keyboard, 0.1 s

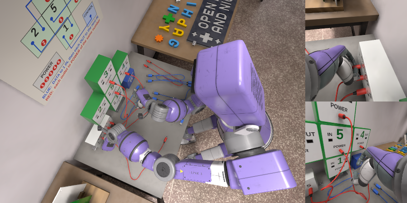R -104 920 358, -49 86 9, -22 -23 95, 12, tips 17 28 106, 18 66 108, 6 44 74, -10 40 66. L -281 1063 175, -34 81 47, 24 -41 88, 1, tips 16 -35 106, 19 -56 108, 6 -45 63, -10 -43 56. Base. Camera 1094, -1 93 36, 100 1 0

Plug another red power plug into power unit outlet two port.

L> k1 q1 x1
